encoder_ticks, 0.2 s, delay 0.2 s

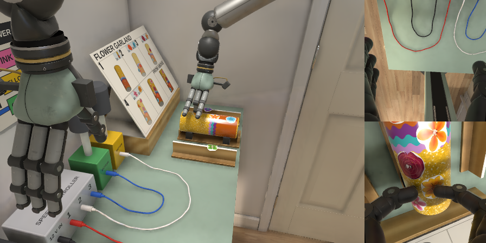R joints 42 64 -72 78 -54 4 11, 461 -412 91, 6 31 -95, 7 95 31, 18, tips 0 -18 129, 23 102 129, 0 18 130, -23 100 131. L joints 101 30 -114 98 -70 7 -113, 537 159 307, 0 0 -100, 0 -100 0, 126, tips 0 76 145, 23 -74 147, 0 -74 147, -23 -74 147. Torso joints 945. Base. Camera 310 404 556, 21 -83 -52, -97 -25 0
2526,2777,1229,2940,1431,2092,2177,18,0,-18,129,23,102,129,0,18,130,-23,100,131,3200,2387,750,3162,1247,2129,766,126,0,76,145,23,-74,147,0,-74,147,-23,-74,147,945,0,0,2048

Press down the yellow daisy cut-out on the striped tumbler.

2526,2775,1227,2925,1431,2098,2166,33,0,-25,129,23,103,129,0,28,131,-23,103,129,3200,2386,750,3161,1247,2130,766,126,0,76,145,23,-74,147,0,-74,147,-23,-74,147,944,0,0,2048
